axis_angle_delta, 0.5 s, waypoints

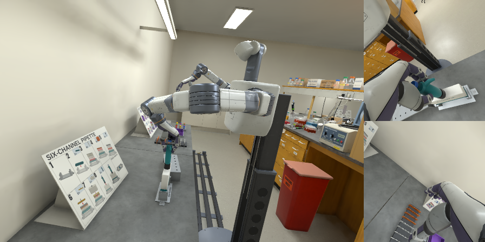R 376 -409 462, 0 0 -100, 100 0 0, 96, tips 15 -12 123, 21 106 124, 4 106 125, -13 107 122, -28 104 102. L 444 186 232, 2 -1 -100, 99 14 2, 22, tips 16 -28 124, 24 -65 126, 6 -64 125, -11 -43 56, -22 -42 51. Base. Camera 435 1026 565, -4 -98 -22, -99 2 12

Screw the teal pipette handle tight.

right position: 0.0 0.0 0.0
left position: 0.0 0.0 -0.1; rotation: 0.01 0.00 -1.00 24.3; gripper: 0.6; thumb: -0.3 -2.0 -0.7; index: -0.1 1.2 -0.4; middle: 0.0 0.9 -0.4; ring: 0.0 0.0 0.0; little: 0.0 0.0 0.0
base: 0.0 0.0 0.0
